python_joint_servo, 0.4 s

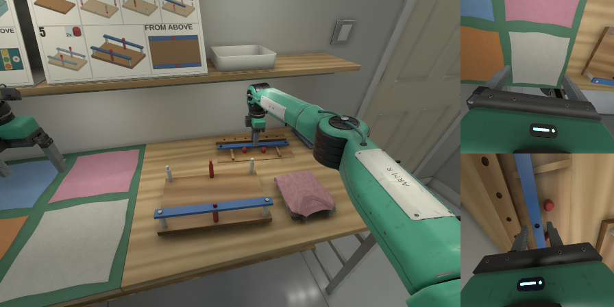R joints 90 9 -97 27 -84 86 -71, 832 -198 48, 1 1 -100, -100 1 -1, 40. L joints 108 68 -90 105 101 -104 39, 528 403 221, 0 0 -100, 1 -100 0, 110. Torso joints 543. Base. Head -7 38. Camera 141 -9 527, 78 -9 -62, -12 -99 0
right.servo_j([1.568, 0.160, -1.696, 0.475, -1.458, 1.497, -1.246])
right.gripper.move(0.040)
left.servo_j([1.885, 1.180, -1.567, 1.837, 1.766, -1.815, 0.687])
left.gripper.move(0.110)
torso.move(0.543)
base.move(0.000, 0.000, 0.000)
head.move(-0.118, 0.658)

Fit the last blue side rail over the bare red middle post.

right.servo_j([1.569, 0.162, -1.698, 0.485, -1.460, 1.495, -1.237])
left.servo_j([1.885, 1.180, -1.567, 1.836, 1.766, -1.815, 0.686])
